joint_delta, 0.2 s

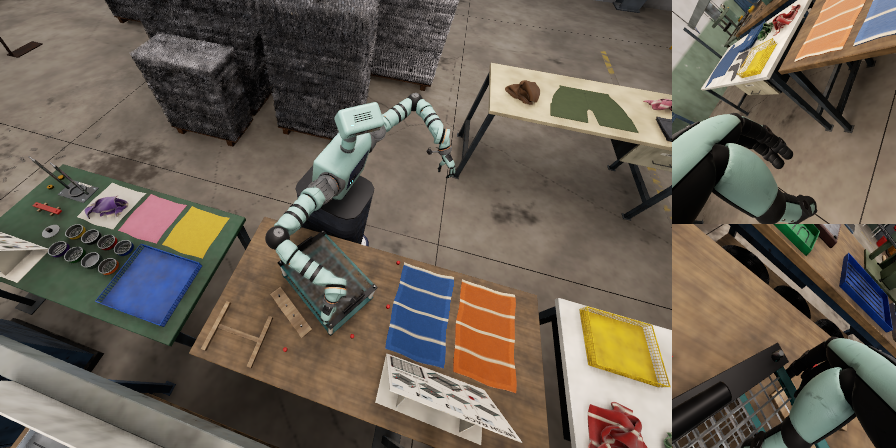R joints -36 96 30 96 102 -95 124, 322 -631 963, 0 22 -97, -4 -97 -22, 47, tips 13 -2 105, 11 78 106, 5 37 62. L joints 65 93 -51 122 98 -67 54, 473 292 1052, 0 0 -100, -96 28 0, 40, tips 13 -13 105, 18 -66 105, 4 -65 105. Torso joints 253. Base. Camera 462 -874 2125, -25 47 -85, 86 51 2

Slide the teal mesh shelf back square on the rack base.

R516525473510503526495499t500500500i501500500m500500500 L499499500497500501498501t500501500i500500500m500500500 B500500500
